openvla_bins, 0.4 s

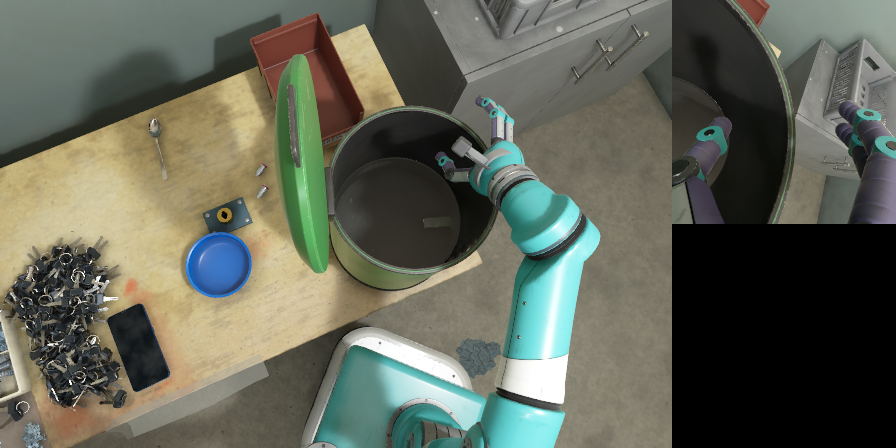R 184 -130 726, -25 -63 74, 56 -71 -42, 81, tips 0 -48 123, 10 47 124, -10 47 124. Camera 1041, 0 -20 -98

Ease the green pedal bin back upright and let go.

118 142 76 128 128 128 255 128 124 127 128 132 127 128 133 127
